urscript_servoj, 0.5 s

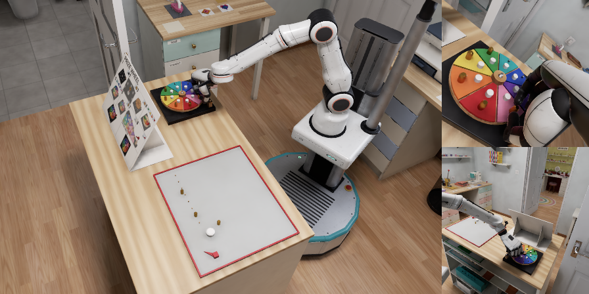R joints 49 19 109 -69 51 86, 357 -527 54, -2 -7 -100, -34 -94 7, 7, tips 25 47 154, 25 87 157, 9 63 103, -14 58 92, -31 56 83. Torso joints 464. Base. Camera 1360 394 1267, -52 -40 -75, -65 75 5
servoj([0.8556, 0.3282, 1.9032, -1.1982, 0.8970, 1.4960])
rq_move(242)
set_thumb([0.025, 0.047, 0.154])
set_index([0.025, 0.087, 0.157])
set_middle([0.009, 0.063, 0.103])
set_ring([-0.014, 0.058, 0.092])
set_little([-0.031, 0.056, 0.083])
set_torso([0.464])
set_base([0.000, 0.000, 0.0000])

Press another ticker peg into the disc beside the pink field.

servoj([0.8531, 0.3261, 1.9049, -1.1981, 0.8993, 1.4962])
rq_move(250)
set_thumb([0.025, 0.052, 0.154])
set_index([0.025, 0.082, 0.157])
set_middle([0.009, 0.062, 0.106])
set_ring([-0.014, 0.057, 0.094])
set_little([-0.030, 0.055, 0.085])
